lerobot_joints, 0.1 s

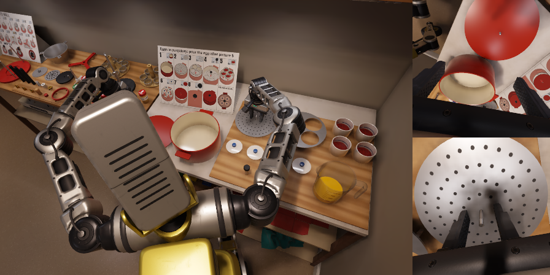R joints 92 36 -118 48 -71 71 -131, 576 -360 36, 0 0 -100, 64 76 0, 40. L joints 107 28 -105 55 124 -88 -74, 566 175 231, -6 -31 -95, 98 -18 0, 110. Torso joints 379. Base. Camera -163 -129 964, 59 2 -81, -12 -99 -12
{"right_j1.pos": 91.6, "right_j2.pos": 36.0, "right_j3.pos": -117.6, "right_j4.pos": 48.3, "right_j5.pos": -70.5, "right_j6.pos": 71.2, "right_j7.pos": -131.2, "right_grip.pos": 36, "left_j1.pos": 107.1, "left_j2.pos": 28.2, "left_j3.pos": -105.0, "left_j4.pos": 55.2, "left_j5.pos": 123.9, "left_j6.pos": -88.3, "left_j7.pos": -74.4, "left_grip.pos": 100, "t1.pos": 378.6, "forward.pos": 0.0, "left.pos": 0.0, "turn_left.pos": 0.0}

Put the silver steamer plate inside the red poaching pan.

{"right_j1.pos": 91.6, "right_j2.pos": 36.0, "right_j3.pos": -117.6, "right_j4.pos": 48.3, "right_j5.pos": -70.5, "right_j6.pos": 71.2, "right_j7.pos": -131.2, "right_grip.pos": 0, "left_j1.pos": 107.1, "left_j2.pos": 28.2, "left_j3.pos": -105.0, "left_j4.pos": 55.2, "left_j5.pos": 123.9, "left_j6.pos": -88.3, "left_j7.pos": -74.4, "left_grip.pos": 100, "t1.pos": 378.6, "forward.pos": 0.0, "left.pos": 0.0, "turn_left.pos": 0.0}
